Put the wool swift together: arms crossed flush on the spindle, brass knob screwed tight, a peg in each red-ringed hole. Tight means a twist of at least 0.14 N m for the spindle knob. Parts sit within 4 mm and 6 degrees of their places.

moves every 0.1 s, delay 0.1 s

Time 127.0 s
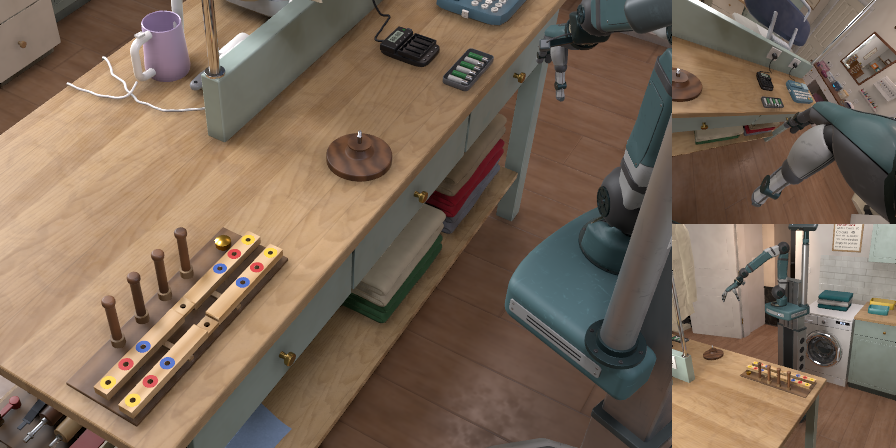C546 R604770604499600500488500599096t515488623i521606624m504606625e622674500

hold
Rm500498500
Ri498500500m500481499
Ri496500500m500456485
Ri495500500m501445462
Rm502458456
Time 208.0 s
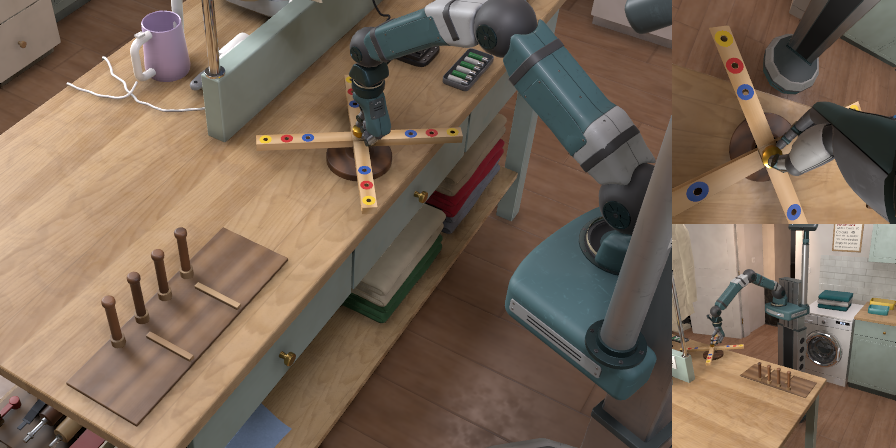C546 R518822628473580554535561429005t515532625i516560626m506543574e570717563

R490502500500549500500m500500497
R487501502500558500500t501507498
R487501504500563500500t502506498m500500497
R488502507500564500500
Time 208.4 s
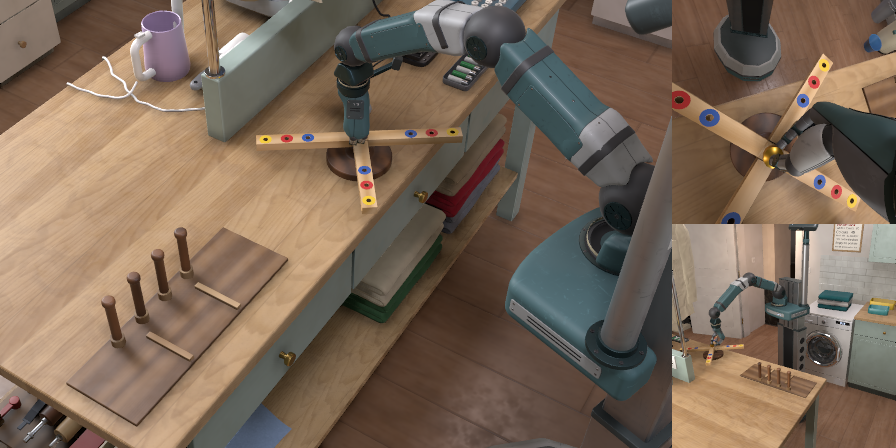C546 R515822628517580558477560424004t515533624i516560626m506544571e565724565

R491502509500564500500
R493502511500564500500
R496502512500564500500
R498501513500564500500
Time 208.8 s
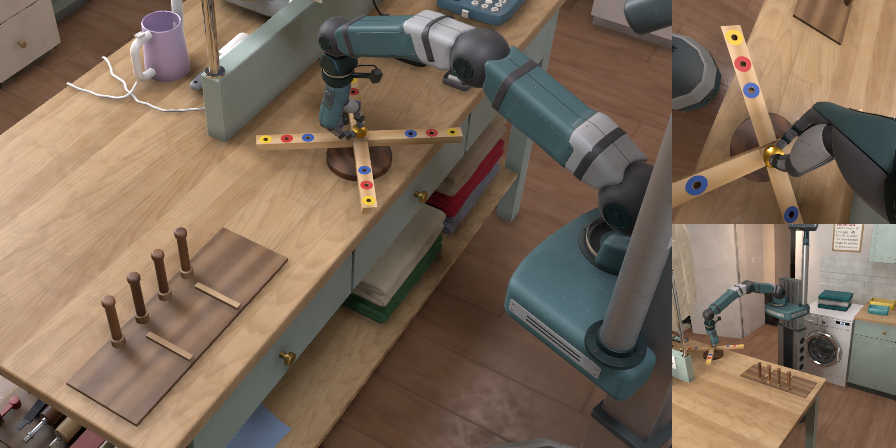C546 R513822629556580523426560470003t515533624i516560626m506544570e563738569

R501501513501564500500
R504502513501564501500
R506502511500563500500
R509502510500563500500
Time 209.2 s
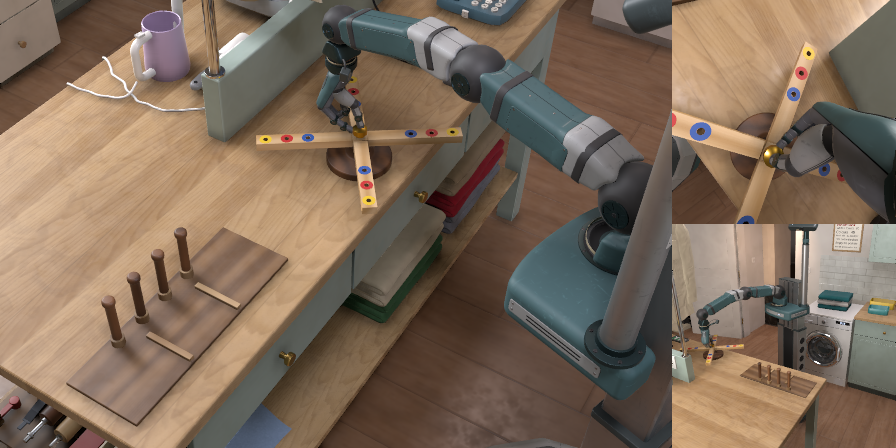C546 R513822632553580472430560538003t515534624i516560626m506544570e565747573

R511502508500564500500
R512502505500564500500
R513502502500563500500
R513502500500563500500
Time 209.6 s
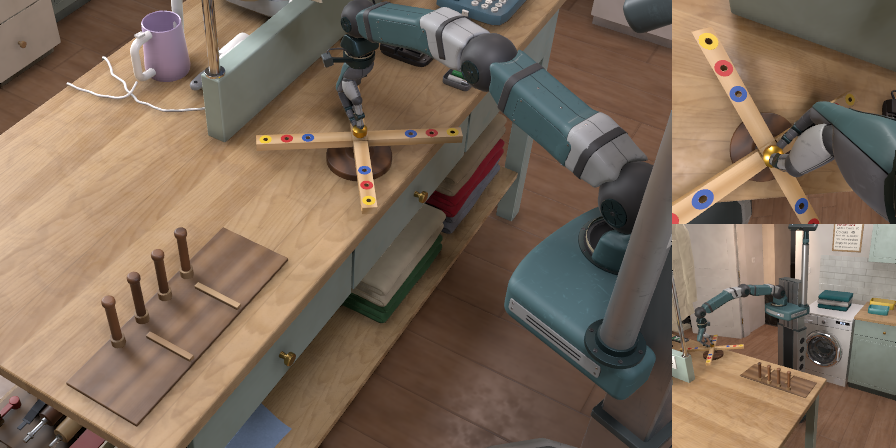C546 R515822634511580441485560579003t515534624i516560626m506544570e570739575

R512502497500563500500
R511502494499564500500
R510502492499564500500
R508502490499564500500
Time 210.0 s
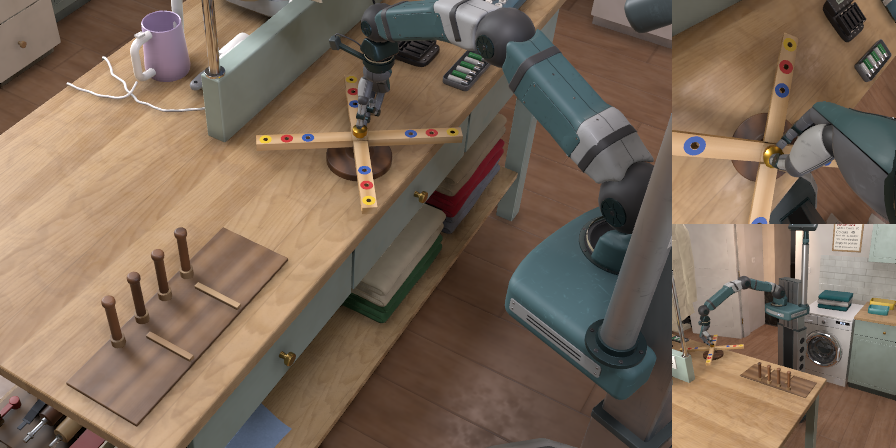C546 R518823634461580454551560562003t515534624i516560626m506544570e574725573

R505501488500563500500
R503502487499564500500
R500502487499564500500
R497501487499563500500t501503499i501494498
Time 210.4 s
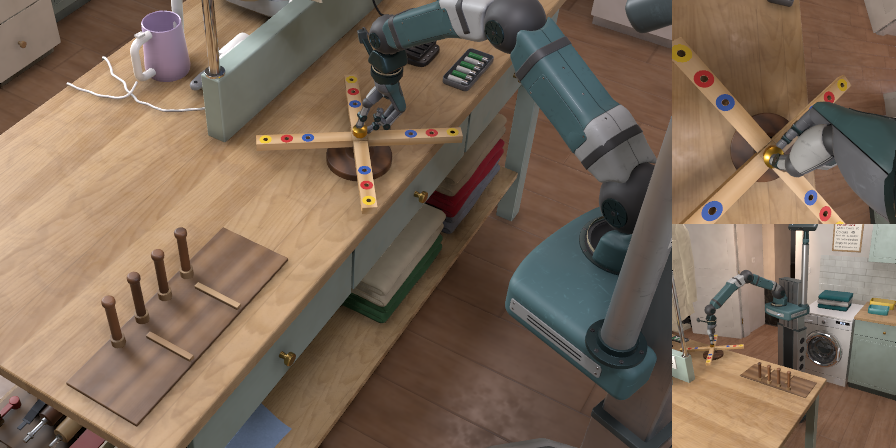C546 R519823631439580501580561500003t515534624i516560626m506544570e575717568

R495501489499556500500t500501500i500498500
R495500491499545500500t500499500i500501500
R496499495500527500500t500496500i500503500
R498498498500511500500t500494500i500505499
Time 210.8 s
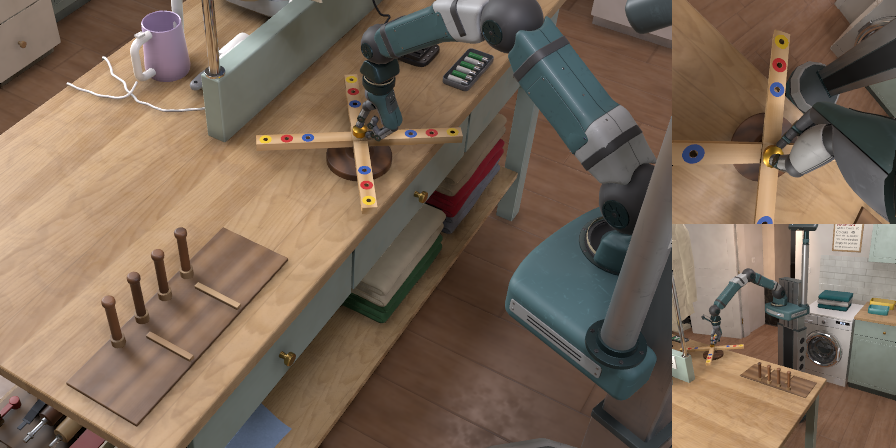C546 R519822629451579536564561453005t515532624i516562626m506544570e572715565

Rt500492500i499508499m500500502
Rt500495500i499507499
Ri499503500m500500502
Rm500500502
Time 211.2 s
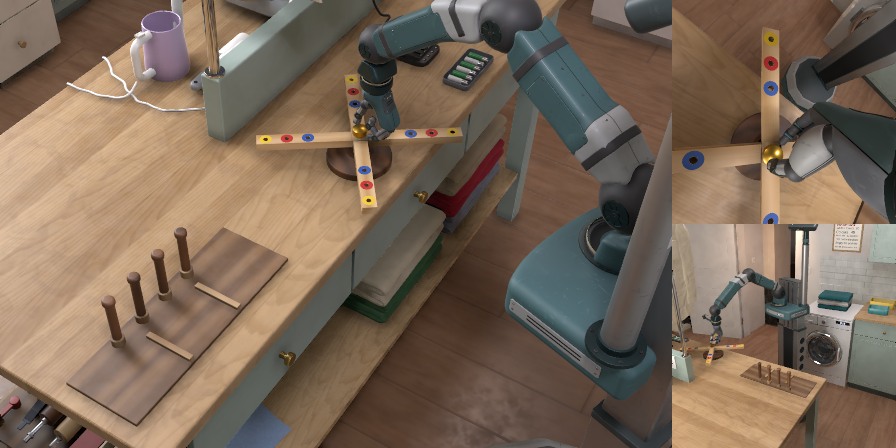C546 R518822629452580537563561452016t515526624i515569625m507544572e572715564

R500500500500498500500m500500502
R502499502500485500500t500500501i500499500
R504499505500469500500
R504499508500455500500
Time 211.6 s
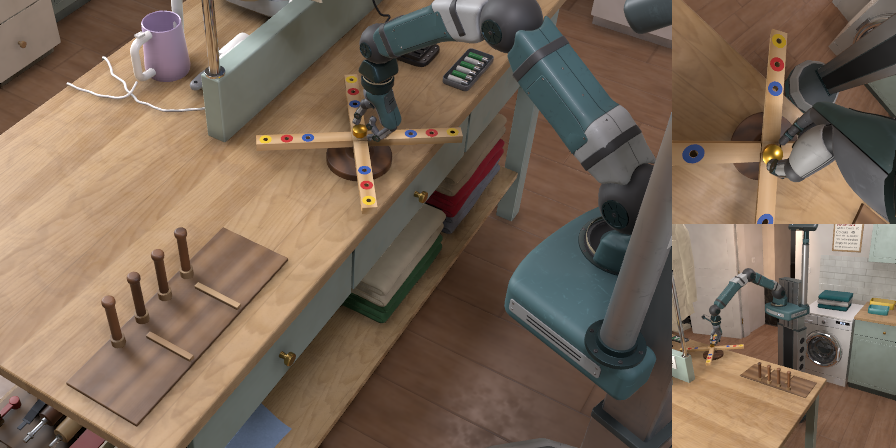C546 R519822629446580526572561466016t515525624i515569625m507543573e573715565

R503500510500446500500i500499500
R501500512500443500500
R498501511500442500500
R496500510500441500500
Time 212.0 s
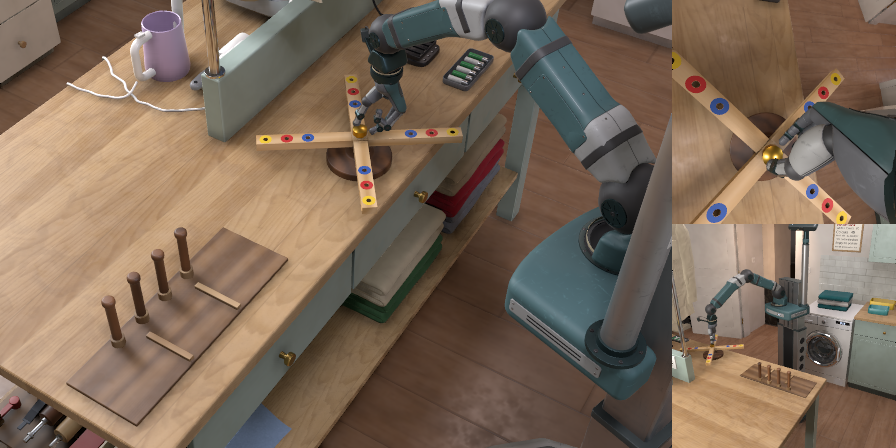C546 R519822632443580481575560526015t515526625i515568625m507543574e575719570

R494500509500441500500
R492500508500441500500
R490500506500441500500
R489500504500441500500
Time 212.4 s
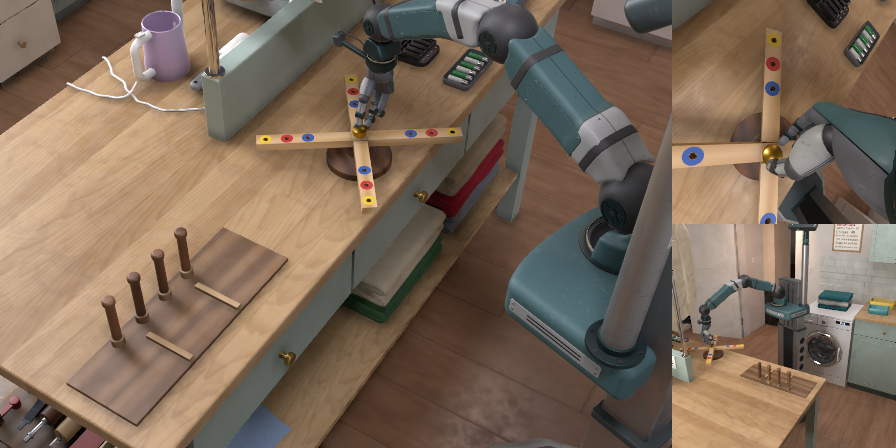C546 R517822634477580444532560573015t515526625i515568625m507543574e573729574

R489500502501442501500m500500501
R489500499501442501500
R489500497500441500500
R490500495500441500500
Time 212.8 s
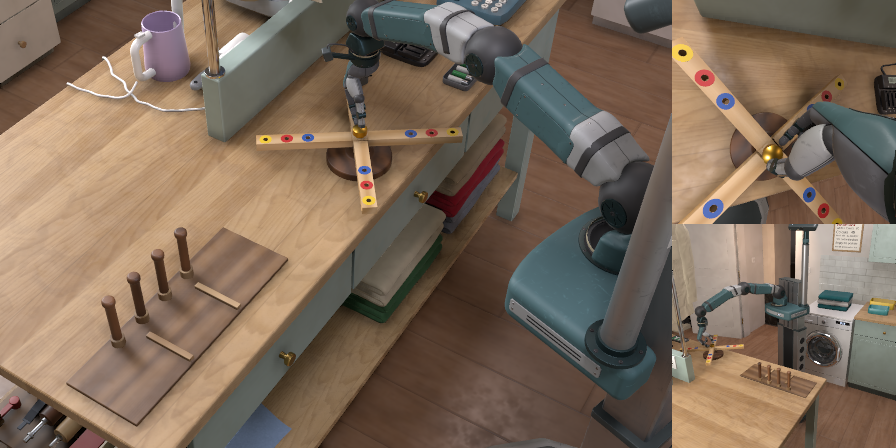C546 R515822634524580445467560573015t515526625i515568625m507543574e569742575

R491501493500442500500
R493500491500442500500
R495500490500442500500
R497499489500442500500
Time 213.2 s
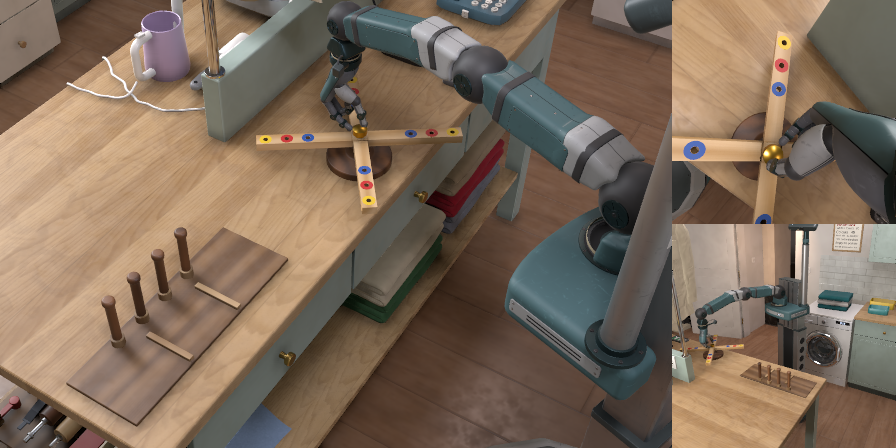C546 R513822632557580481424560526015t515526625i515568625m507543574e564746573

R500499489500442500500
R502500488500441500500
R504500489500441500500
R506500490500441500500
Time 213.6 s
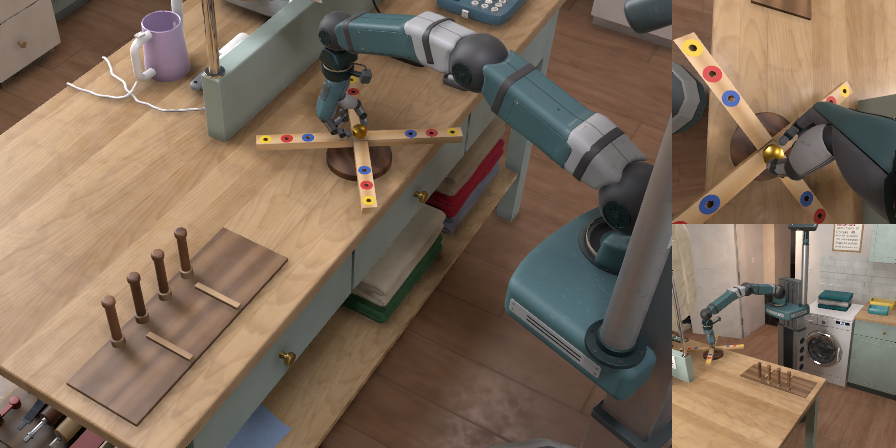C546 R513822629552580529430560462015t515526625i515568625m507543574e563735568

R508499492500442500500
R510499494500442499500
R511500496500442499500
R511500498500442499500
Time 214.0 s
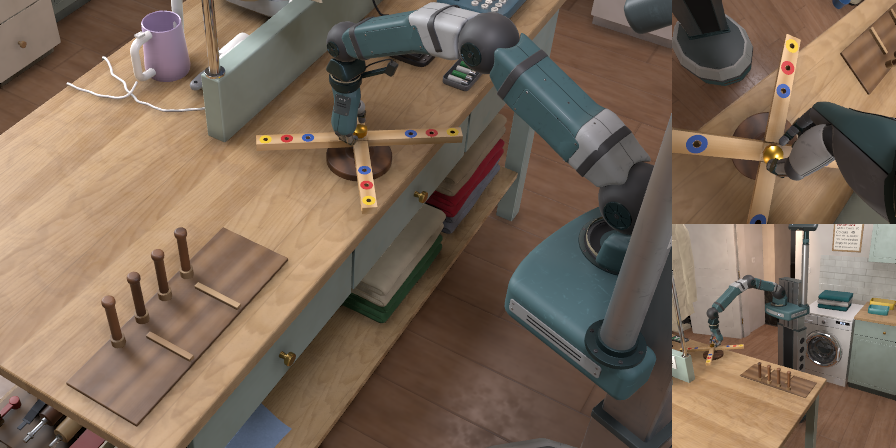C546 R515822628514580559480560423015t515526625i515568625m507543574e566723564

R511500500500443500500t500506500i500495500
R509501501500449500500
R507502502500458500500t500506500i500495500
R504503502500476499500t500506500i500494500
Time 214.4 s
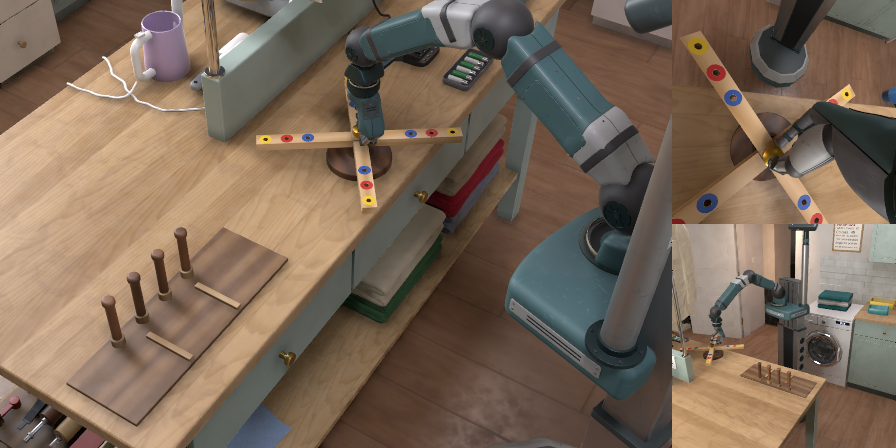C546 R518822628472579554536561429007t515531625i515564626m507543574e570716563

R501503501500495500500t500505500i500495500
R497502499500516500500t500500499i501494500
R493502498500534500500t501506498i501495498
R490502499499549500500t501509497i501494497m500500498
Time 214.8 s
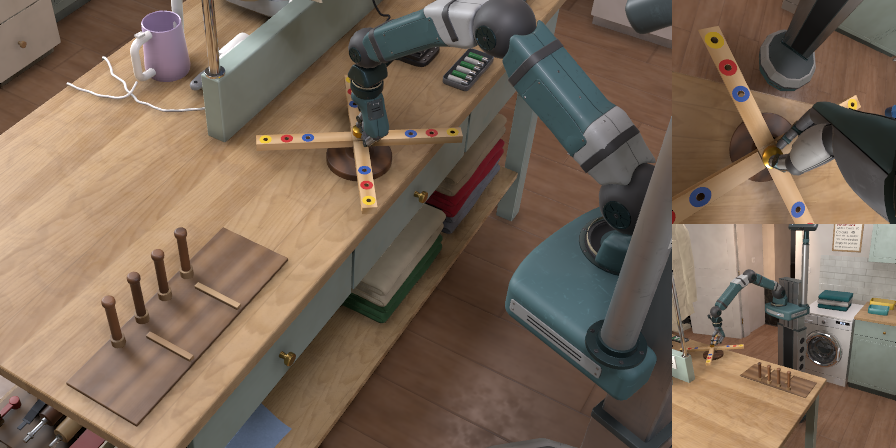C546 R517823627480579557525561425004t514532625i516560626m507543574e569718563

R488501501499559500500t502511498i501494498m500500497
R488501504500563500500
R489502506500564500500t502508498m500500497
R491502508500564500500i501492498
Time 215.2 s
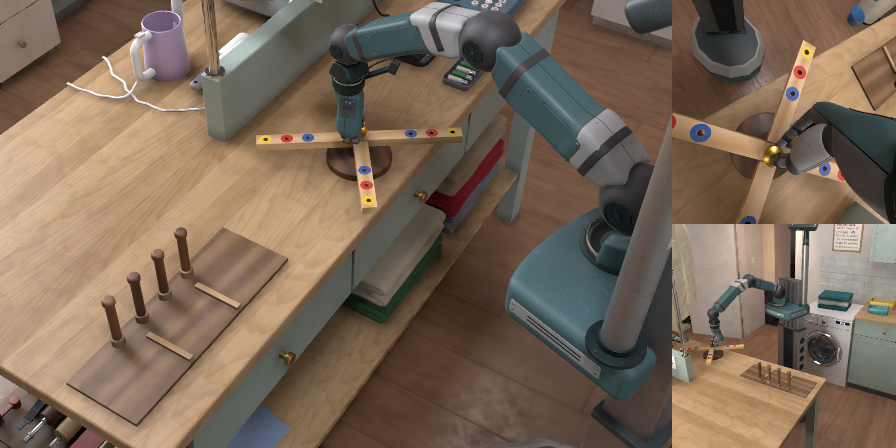C546 R515822628530580552461560431002t514535624i516561626m507544571e565727565

R493502510500564500500
R495502512500564500500
R498502513500563500500
R501502513500564500500
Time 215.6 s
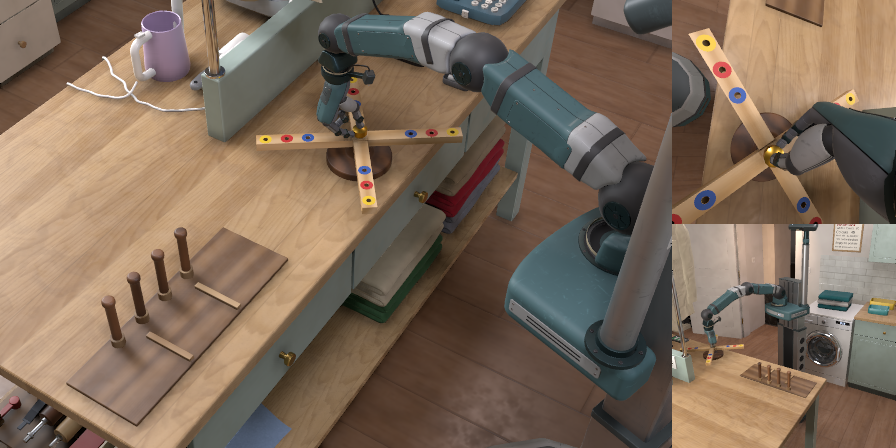C546 R513822630560580510421560486002t514536624i516561626m507544570e563741570

R504503512500564500500
R506503511500564500500
R509503510500563500500
R511502508500563500500t503505499i501491497
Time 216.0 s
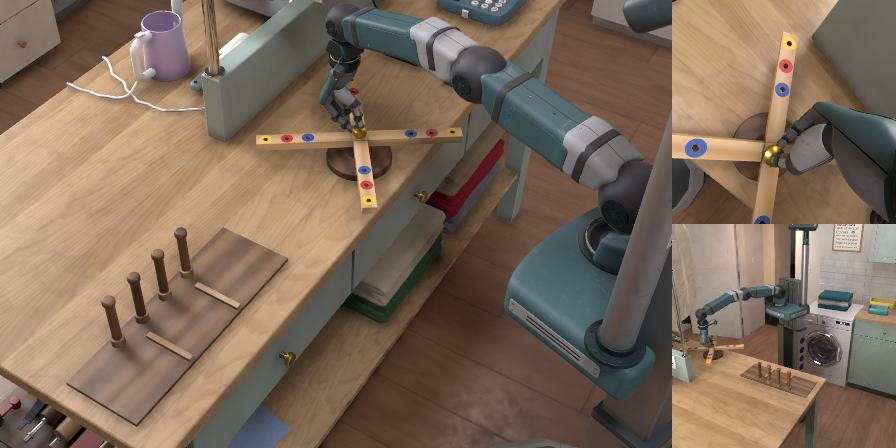C546 R514822633546580461440560552002t515536624i516561626m507544570e566747574

R512502505500564500500
R513503502500564500500
R513502499500563500500
R512502497500564500500
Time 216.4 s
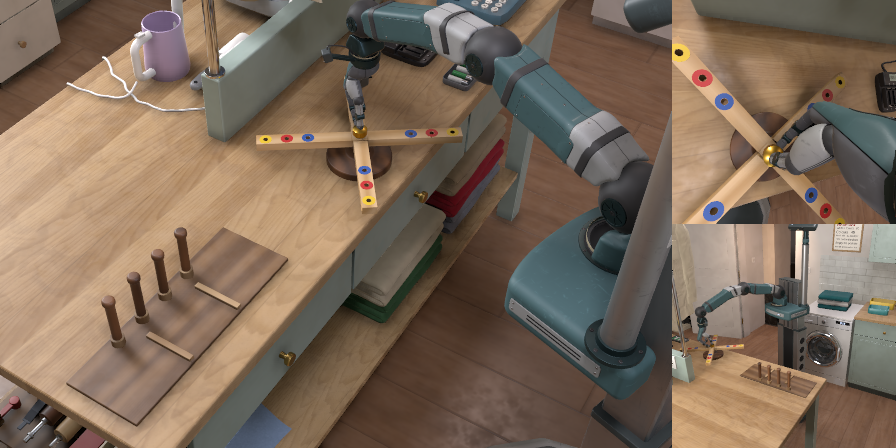C546 R516823634498580440502560580002t516535624i516561626m507544570e571735575

R511502494500564500500
R510502492500564500500
R508502490500563500500
R507502488499563500500
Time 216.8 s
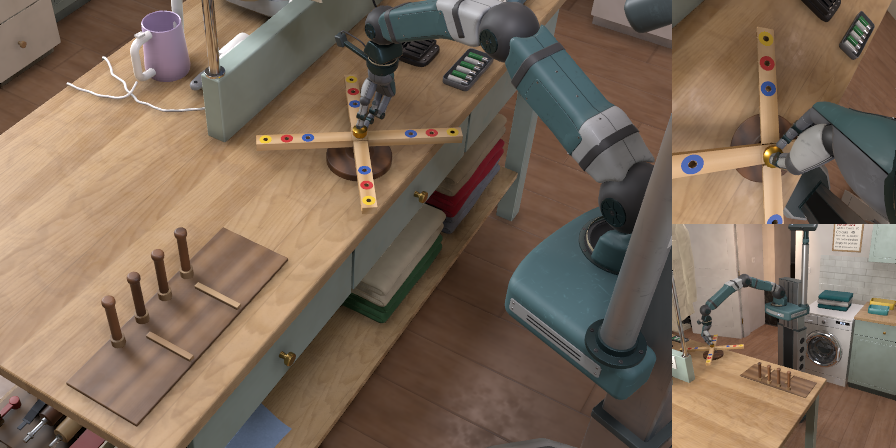C546 R519823633452580464563560549001t515535624i516559625m507544570e575722572

R504502486499564500500
R501503485499564500500
R499502486499563500500t500505499i500495499
R496502487499556499500t500501500i500499500
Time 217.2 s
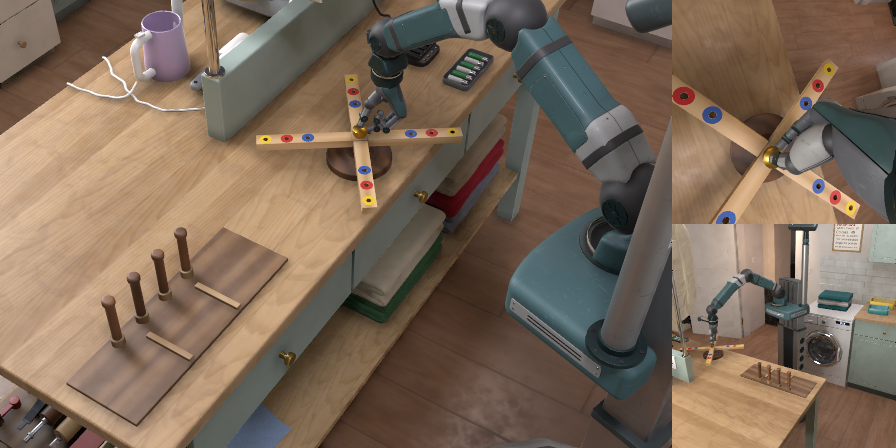C546 R520822630441579514577561483000t516535624i516558625m507544570e574715566

R494501490499545499500t500499500i500502500
R495500495499527500500t500496500i500504500
R497499498t499494500i500505500
R499498500500503500500t499490500i500508500m500500502
